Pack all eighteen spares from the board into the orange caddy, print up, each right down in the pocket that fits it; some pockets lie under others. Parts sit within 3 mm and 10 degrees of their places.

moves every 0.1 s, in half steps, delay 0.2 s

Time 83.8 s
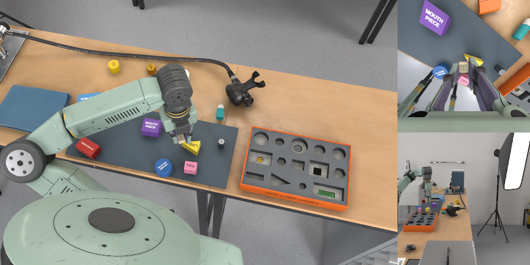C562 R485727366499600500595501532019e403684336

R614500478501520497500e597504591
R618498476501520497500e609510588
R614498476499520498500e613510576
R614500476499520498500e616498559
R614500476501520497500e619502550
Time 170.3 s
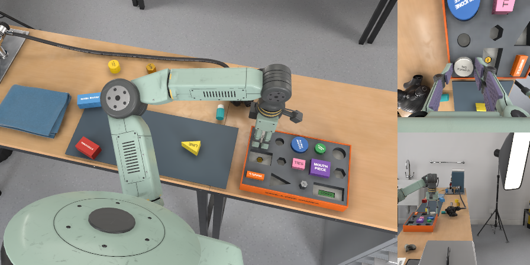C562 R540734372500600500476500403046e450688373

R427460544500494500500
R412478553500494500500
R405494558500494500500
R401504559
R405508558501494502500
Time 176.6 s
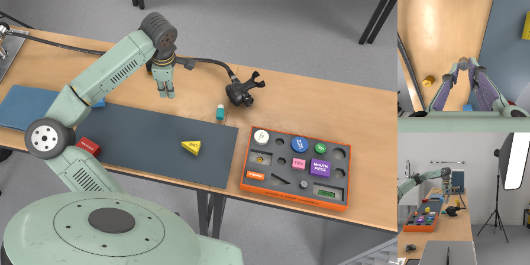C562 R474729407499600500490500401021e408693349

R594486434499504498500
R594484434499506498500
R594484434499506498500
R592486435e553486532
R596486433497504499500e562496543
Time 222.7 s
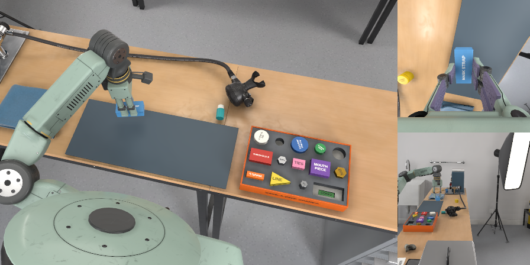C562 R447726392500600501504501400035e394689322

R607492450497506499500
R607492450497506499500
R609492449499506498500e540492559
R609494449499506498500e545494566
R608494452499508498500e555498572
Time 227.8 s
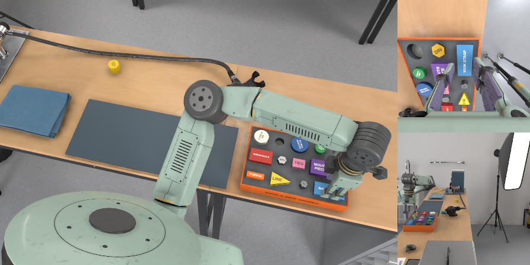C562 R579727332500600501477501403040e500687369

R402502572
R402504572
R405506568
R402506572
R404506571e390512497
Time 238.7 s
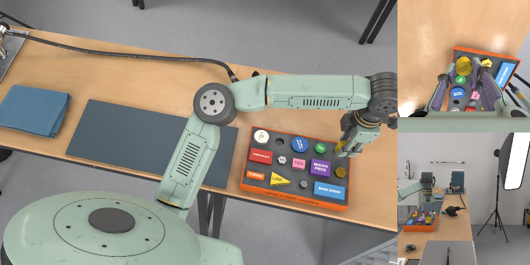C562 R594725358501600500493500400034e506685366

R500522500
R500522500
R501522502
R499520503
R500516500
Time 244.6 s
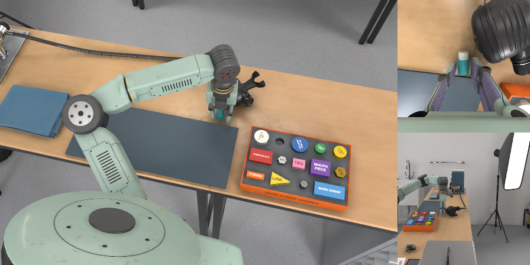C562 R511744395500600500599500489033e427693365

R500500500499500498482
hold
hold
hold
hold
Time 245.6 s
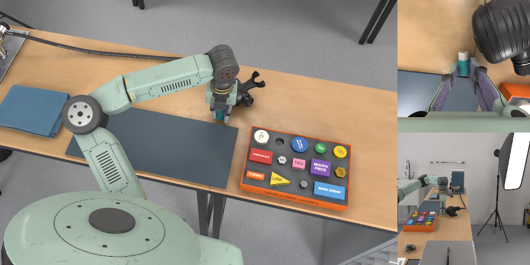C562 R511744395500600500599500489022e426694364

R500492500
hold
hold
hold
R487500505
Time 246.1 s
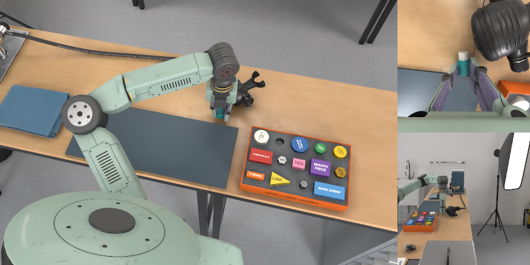C562 R511742395501600500599499489022e426693364

R472500510
R453500518e468514485
R441500521e464516483
R436500523
R438500522
R443502520
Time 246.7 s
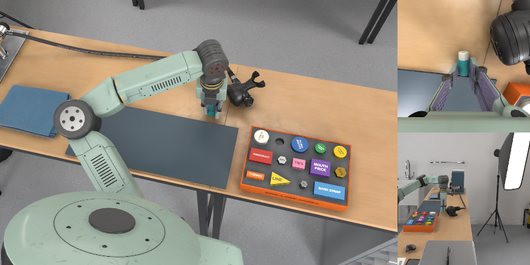C562 R502742398501600500599499489022e421695361

R453506518
R473510509501500502500
R491512504
R498508501
R500504500500500500514
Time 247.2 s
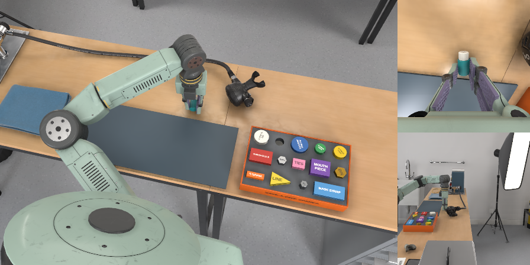C562 R490743403501600500599499489022e413697356

R500500500500500500511
R500500500
hold
R500500500498500501500
R501496502487500501500
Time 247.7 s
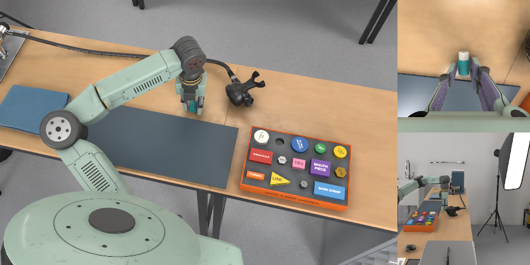C562 R490744403500600500599500489033e413698356

R501492508475500502500
R501492513468500503500
R502494514465500504500
R503498512467500505500e548494532
R503500512472500505500e544484522
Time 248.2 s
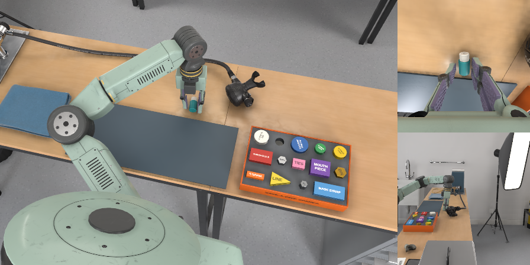C562 R490743404499599486599499489034e418698361

R501500506484500503500e526486511
hold
R500500500
hold
hold
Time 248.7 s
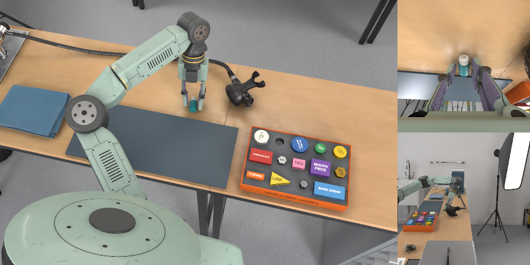C562 R490743406497594466599500489034e426696366

R501502502
R501504502
hold
R500502500
R500502500500500500482
hold
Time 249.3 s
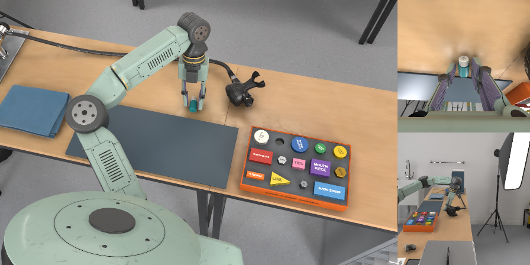C562 R490743407496594467599500489034e426697366

hold
hold
hold
hold
R500498500
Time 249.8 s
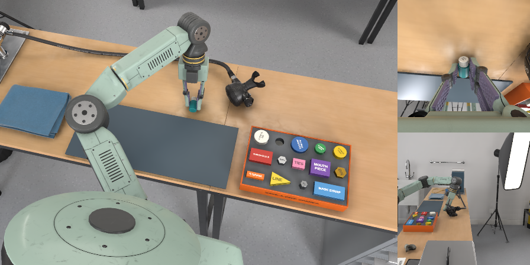C562 R490744407496594467599500489023e426697366

R500492500
R500482500
R500472500
R500466500
R500470500
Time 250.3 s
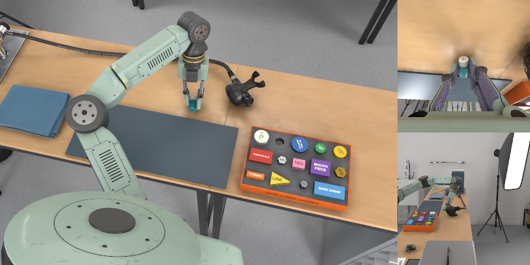C562 R490742407497594467599500489023e427696366

R500480500
hold
hold
hold
R500486500
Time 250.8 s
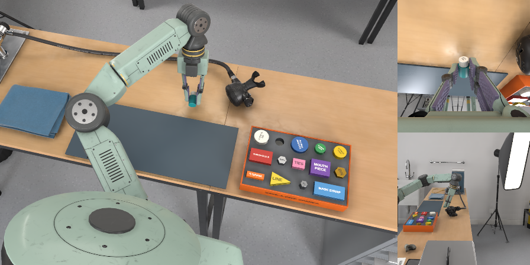C562 R490736407497594467599500489023e428693365

R500468500
R502440499
R502424499
R502426499e522450486
R500442500503500501500e520446481
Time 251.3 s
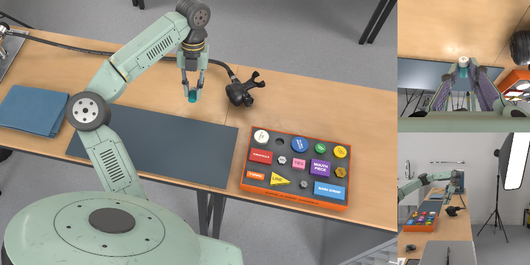C562 R490728407497594467599500489023e429690365

R501462502509498501500e507454475
R501478502518496501500e491470473
R502486504529494501500e475480472
R503486503536494502500e466494475
R502486504539494501500e462502477
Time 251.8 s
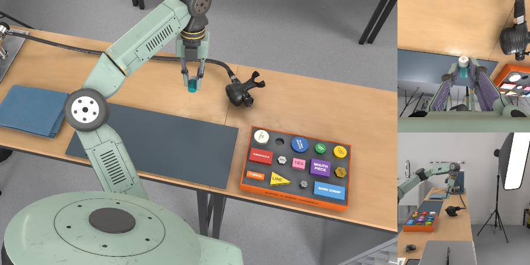C562 R490716407496597475600502491023e432679360

R502486504539494501500e462510481
R502486504539492501500e466504477
R506486504539492501500e471506484
R508486503539494501500e476512489
R509488505539494501500e477510488
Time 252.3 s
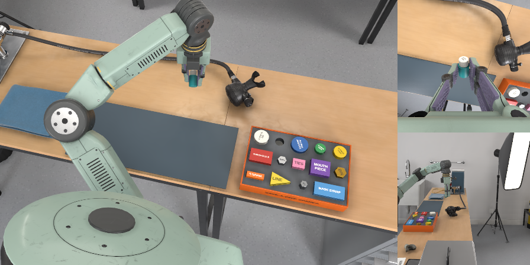C562 R491713408495599509600505498023e423679354

R509492505538494501500e483514496
R511494506538494501500e486514497
R513498505539494501500e486506493
R513502505539494501500e488498488
R510506504539494501500e490514502
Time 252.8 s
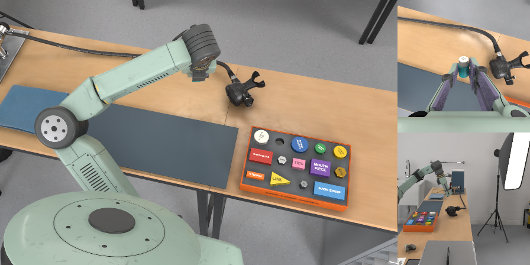C562 R494710409493590542600505506023e418682352

R509510505538494501500e493522509
R508510503539492501500e495512504
R508510503539492501500
R505510502538494501500e499500498
R503512503536494502500e504520516
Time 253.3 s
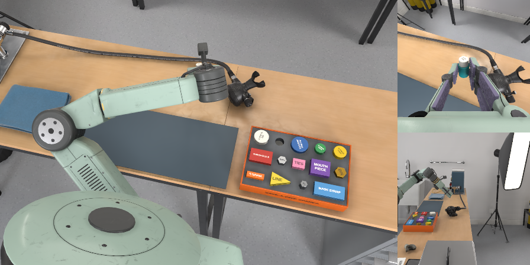C562 R496712410488570571599503514023e416685352

R503518503529496501500e506524519
R505520502520496500500e504514516
R502514499
hold
hold
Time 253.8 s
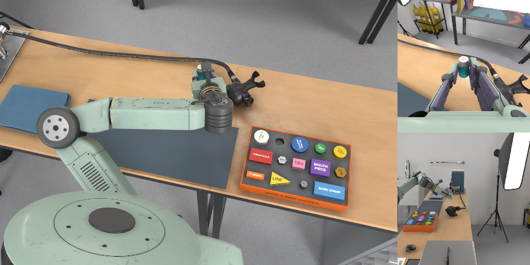C562 R497716411484550585598500518023e416687354

hold
R501536502
R503570501
R503588501
R500576500
R499556498
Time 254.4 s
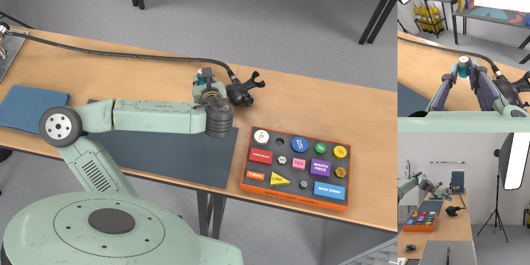C562 R497723411484550585598500518023e417690356

R499536498
R500518500
hold
hold
hold
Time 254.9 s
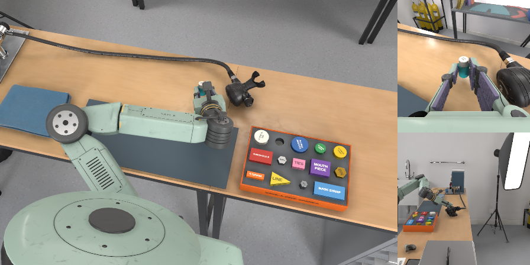C562 R497736411484550585598500518023e417694359

R500506500
R500516500
R500522500
R499522498
R499520498
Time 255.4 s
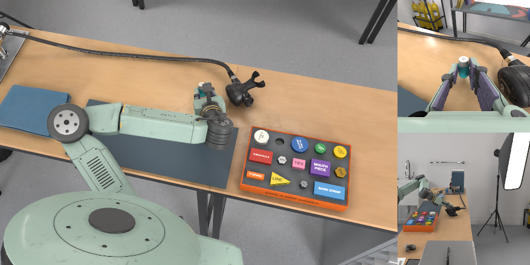C562 R498738411484550585598500518023e418695359

R500518500
R500512500
R502504499500500500514
R500500500500500500511
R500500500
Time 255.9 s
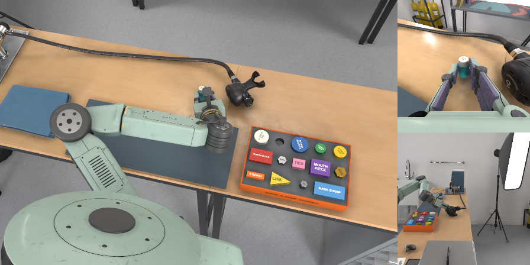C562 R497742411484550585598500518023e418697360

hold
R500498500
R501492493
R502484488
R505476481
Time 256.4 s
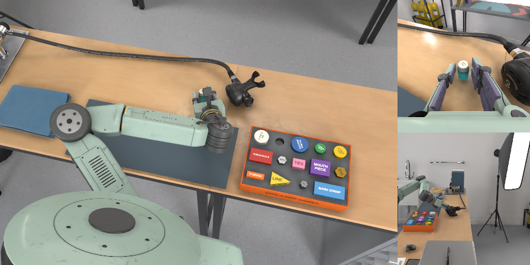C562 R498742411484550585598500518034e418697360

R504472479
R503474481
R501482487
R501492493
hold
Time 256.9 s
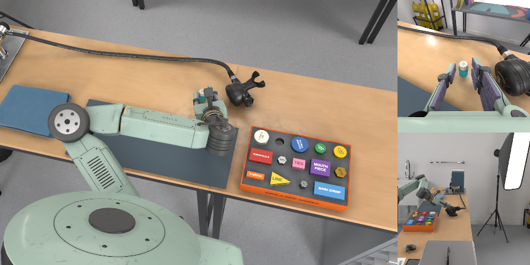C562 R498736406484550585598500518034e418694360

hold
hold
R500484500
R500464500
R500440500
R500424500
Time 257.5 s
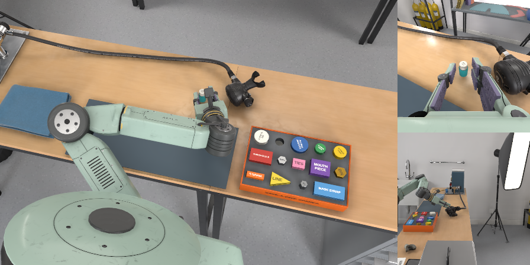C562 R499734406484550585598500518034e419694359

R499426503
R499442503498500501505
R499462503487500499500
R501474502472500496500
R501480502463502494500
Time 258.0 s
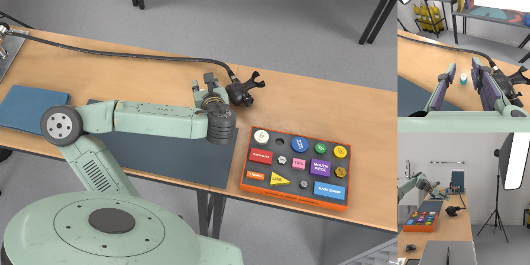C562 R498718406484551585598500518035e418688356

R502484504462502492500
R500484504460500493500
R499484507460500493500
R496488510460500493500
R497492514460502493500
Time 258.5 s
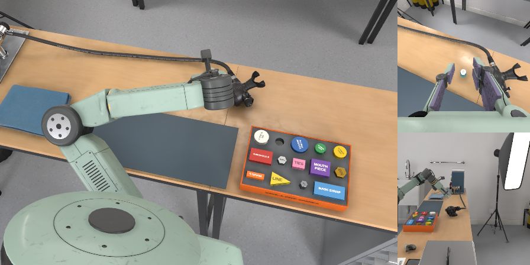C562 R499713406488575565598500517039e419689357

R496500517461502495500e515486505
R498508516460500493500e516482502
R497512512462500492500
R498516510460500493500
R498518510461500495500e524510520
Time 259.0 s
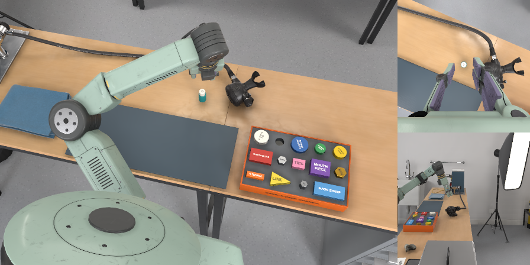C562 R498711410494594535599501516039e423688360

R499522507463502494500e523496512
R500526504472502496500e511498506
R498536505484500498500
R499554503493500499500
R499566503
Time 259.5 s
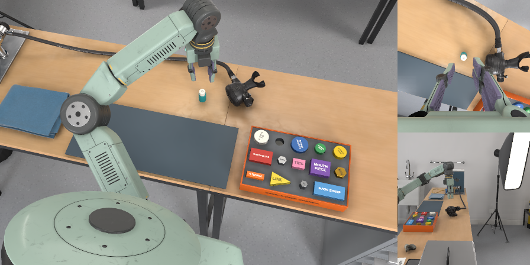C562 R497716412499600503599500515039e428689364

R500554500
R500534500
R500516500
hold
hold
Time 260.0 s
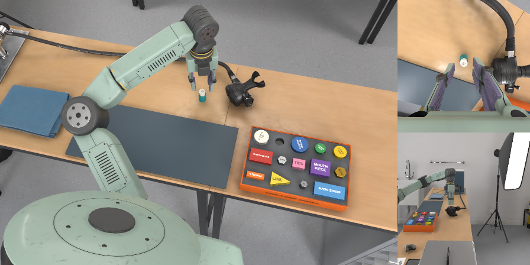C562 R497729412500600499599500515039e425696365

hold
hold
R500508500
R500518500
R500530500
R500534500
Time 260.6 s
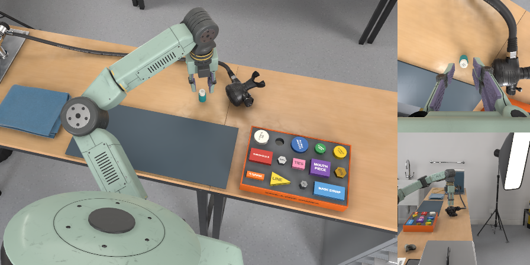C562 R497731412500600500599500515039e425696365

R502536499
R500530500e491502495
R500522500e492490491
R499512498e493484490
R500506500
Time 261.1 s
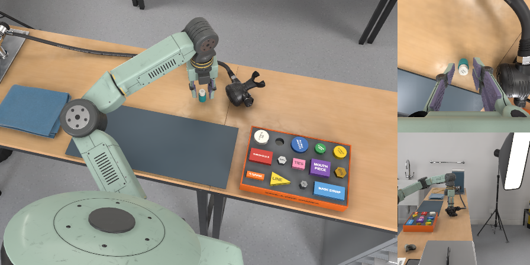C562 R497739412500600499599500515039e423699365

hold
hold
R500500500502500499477
hold
hold
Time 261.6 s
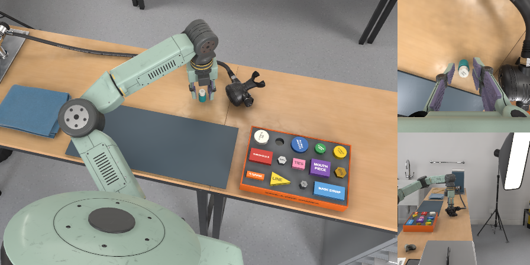C562 R497740412500600500599500515039e423697364

hold
hold
hold
hold
R500500500500500500492
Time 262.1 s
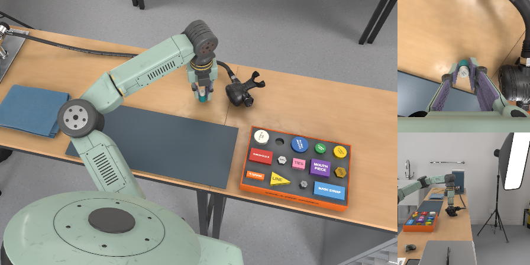C562 R497740412500600500599500515022e423697364

R500498500
R500492500
R500482500
R500472500
R500466500
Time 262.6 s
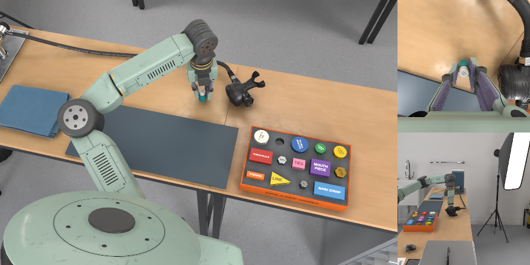C562 R497739412500600500599500515022e423697364

R500472500
R500482500
R500490500
hold
hold
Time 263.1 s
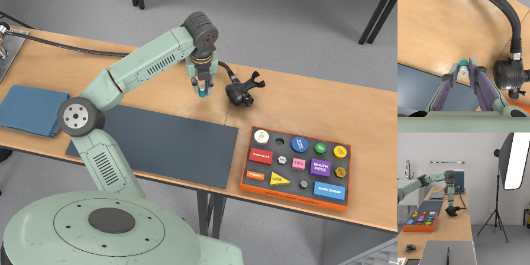C562 R497733412500600500599500515022e424694363

hold
R503498486
R508494468500504500500
R516488441500510500500
R528482417498512501500
R538476401498514501500
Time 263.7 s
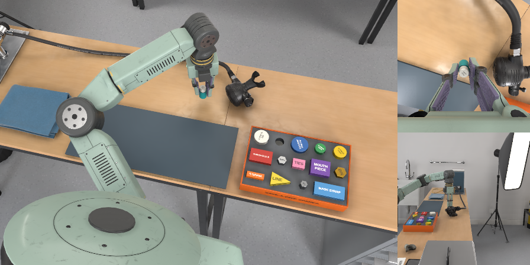C562 R498732409500600501599500514022e423693363

R549474401498516501500
R562474404500518500500
R574474412500516500500
R585472423497516499500
R592472435497516499500
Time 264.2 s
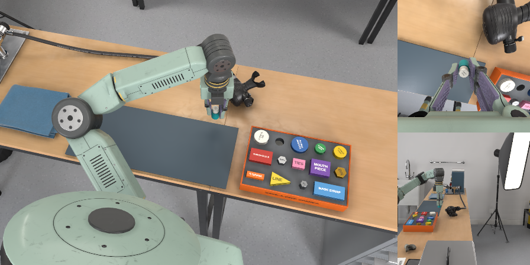C562 R508727386499600501600500501022e425687361

R602474448499516498500e594492538
R606478459500516500500e606508546
R612486472500516500500e614506538
R610494482500516500500
R590512492502514499500
